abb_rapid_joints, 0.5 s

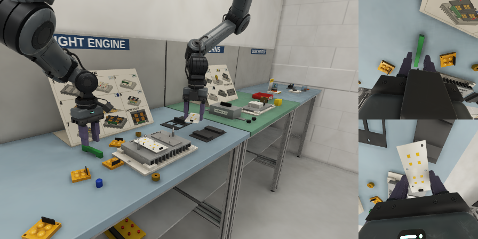R joints 41 48 -103 114 -50 -49 26, 195 -196 109, 0 0 -100, -90 -44 0, 55. L joints 18 27 -48 79 -61 -54 112, 365 176 55, 0 0 -100, 17 -99 0, 33. Torso joints 743. Base. Camera -316 488 381, 62 -72 -32, -74 -67 5
T_ROB_R: MoveAbsJ [40.6,47.6,-102.8,114.3,-50.5,-48.6,26.0], vmax, fine, tool0;
T_ROB_R: g_MoveTo 55.0;
T_ROB_L: MoveAbsJ [17.5,27.0,-47.8,78.9,-61.5,-53.9,111.8], vmax, fine, tool0;
T_ROB_L: g_MoveTo 33.5;
Set_torso [743.2];
Set_base [0.0,0.0,0.0];

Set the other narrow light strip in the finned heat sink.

T_ROB_R: MoveAbsJ [46.8,28.2,-108.5,109.8,-62.5,-48.4,4.4], vmax, fine, tool0;
T_ROB_R: g_MoveTo 45.2;
T_ROB_L: MoveAbsJ [17.5,27.1,-47.7,79.0,-61.6,-53.9,111.9], vmax, fine, tool0;
